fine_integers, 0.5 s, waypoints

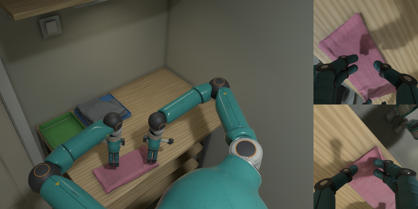R 421 -98 848, 8 3 -100, -79 61 -5, 30, tips 0 -24 146, 12 23 146, -12 23 147. L 483 51 874, 3 1 -100, 79 -61 2, 30, tips 0 24 145, 12 -23 147, -12 -23 147. Base. Camera -142 356 1820, 57 -47 -67, -61 -79 4
42090,-9794,84815,-13504,27417,-126,2997,0,-2428,14572,1152,2286,14630,-1151,2272,14652,48289,5133,87427,28142,13841,486,2997,0,2405,14548,1152,-2283,14658,-1152,-2320,14689,0,0,0

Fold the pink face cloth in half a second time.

40345,-9693,85419,-4794,30241,1292,2959,0,-2432,14567,1152,2298,14624,-1151,2284,14647,49362,-4119,86604,31955,5091,-340,2958,0,2410,14542,1152,-2295,14652,-1152,-2332,14683,-7,0,0
